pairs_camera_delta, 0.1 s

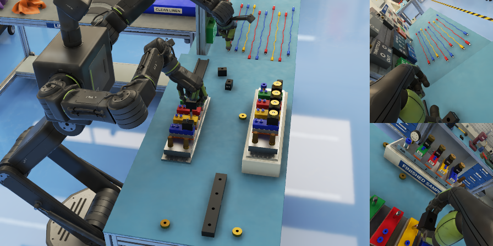R 24 -75 1679, 4 78 62, 98 11 -19, 31, tips 14 23 124, 23 69 125, 6 69 125, -11 43 56, -22 42 51. L 183 -315 1996, 4 77 64, -23 63 -74, 24, tips 17 -20 106, 16 -74 107, 7 -44 74, -10 -40 66, -21 -39 60. Base. Camera 1122, -3 -79 -62

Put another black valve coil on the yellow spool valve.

R: position x=-3 y=+0 z=+4 rotation rx=-0.9 ry=+0.4 rz=+0.4 grip=-15 thumb thumb_x=+1 thumb_y=+16 thumb_z=-4 index index_x=-1 index_y=-9 index_z=-2 middle middle_x=+0 middle_y=-8 middle_z=-3 ring ring_x=+0 ring_y=+0 ring_z=+0 little little_x=+0 little_y=+0 little_z=+0 | L: position x=+0 y=+0 z=+0 thumb thumb_x=+0 thumb_y=+0 thumb_z=+0 index index_x=+0 index_y=+0 index_z=+0 middle middle_x=+0 middle_y=+0 middle_z=-1 ring ring_x=+0 ring_y=+0 ring_z=+0 little little_x=+0 little_y=+0 little_z=-1
